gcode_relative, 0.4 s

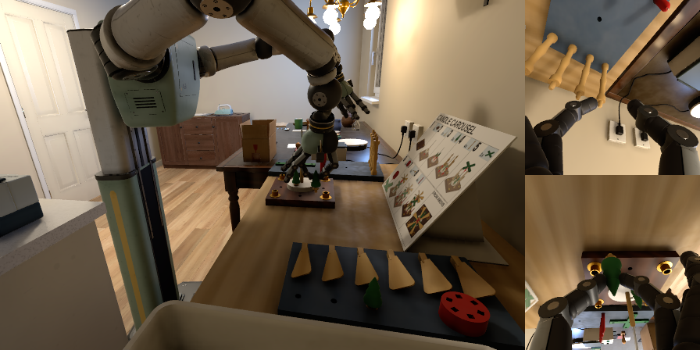R 509 -161 130, -1 34 -94, -100 7 4, 12, tips 0 -15 145, 23 82 143, 0 14 147, -23 91 139. L 716 273 240, 39 10 -92, -25 97 0, 34, tips 0 27 145, 23 -103 129, 0 -25 147, -23 -103 129. Base. Camera 389 -868 371, -4 95 -32, 100 3 -5

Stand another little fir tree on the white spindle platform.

T1 G91 G1 X6.9 Y79.6 Z-1.4 A-0.7 B0.2 C28.3 S0.0
T2 G91 G1 X0.1 Y0.3 Z-0.1 A0.0 B0.0 C0.0 S35.2
